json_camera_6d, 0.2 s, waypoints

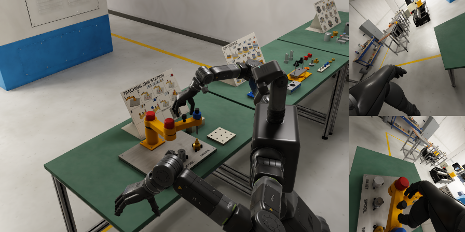R 51 -14 1820, 3 84 54, -99 10 -10, 51, tips 15 14 124, 24 80 126, 6 80 125, -10 40 61, -21 40 56. L -110 296 1134, 3 85 53, 97 10 -22, 96, tips 15 12 123, 21 -106 124, 4 -106 125, -13 -107 122, -28 -104 102. Base. Camera 1234, -3 -85 -53
{"right": {"position": [0.051, -0.014, 1.820], "rotation": [0.134, 0.527, -0.839, -0.990, 0.099, -0.095], "gripper": 0.051, "thumb": [0.015, 0.014, 0.124], "index": [0.024, 0.080, 0.126], "middle": [0.006, 0.080, 0.125], "ring": [-0.010, 0.040, 0.061], "little": [-0.021, 0.040, 0.056]}, "left": {"position": [-0.110, 0.296, 1.134], "rotation": [0.237, -0.523, 0.819, 0.971, 0.102, -0.216], "gripper": 0.096, "thumb": [0.015, 0.012, 0.123], "index": [0.021, -0.106, 0.124], "middle": [0.004, -0.106, 0.125], "ring": [-0.013, -0.107, 0.122], "little": [-0.028, -0.104, 0.102]}, "base": [0.000, 0.000, 0.000]}

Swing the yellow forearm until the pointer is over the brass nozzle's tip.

{"right": {"position": [0.051, -0.041, 1.808], "rotation": [0.116, 0.529, -0.840, -0.993, 0.090, -0.081], "gripper": 0.059, "thumb": [0.015, 0.010, 0.124], "index": [0.024, 0.084, 0.126], "middle": [0.006, 0.083, 0.125], "ring": [-0.010, 0.041, 0.064], "little": [-0.021, 0.039, 0.057]}, "left": {"position": [-0.110, 0.296, 1.134], "rotation": [0.237, -0.524, 0.818, 0.971, 0.101, -0.216], "gripper": 0.096, "thumb": [0.015, 0.012, 0.123], "index": [0.021, -0.106, 0.124], "middle": [0.004, -0.106, 0.125], "ring": [-0.013, -0.107, 0.122], "little": [-0.028, -0.104, 0.102]}, "base": [0.000, 0.000, 0.000]}
